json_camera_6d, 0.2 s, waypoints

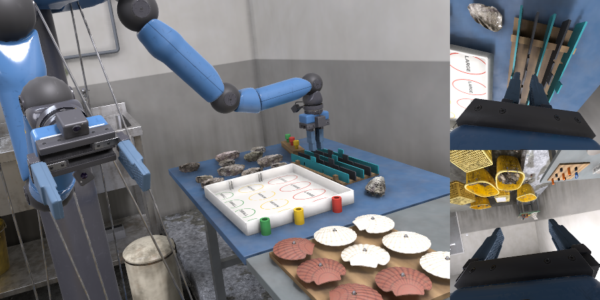R -145 47 486, 55 54 -63, 82 -25 51, 94. L 324 -13 1468, 12 96 26, 91 -22 36, 22. Base. Camera 501, -13 -96 -26
{"right": {"position": [-0.145, 0.047, 0.486], "rotation": [-0.118, 0.800, 0.588, 0.824, -0.252, 0.507], "gripper": 0.094}, "left": {"position": [0.324, -0.013, 1.468], "rotation": [-0.406, -0.192, 0.893, 0.905, -0.218, 0.365], "gripper": 0.022}, "base": [0.000, 0.000, 0.000]}

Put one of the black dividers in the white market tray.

{"right": {"position": [-0.145, 0.047, 0.486], "rotation": [-0.118, 0.800, 0.589, 0.824, -0.252, 0.507], "gripper": 0.094}, "left": {"position": [0.326, 0.001, 1.472], "rotation": [-0.406, -0.192, 0.893, 0.905, -0.218, 0.365], "gripper": 0.023}, "base": [0.000, 0.000, 0.000]}
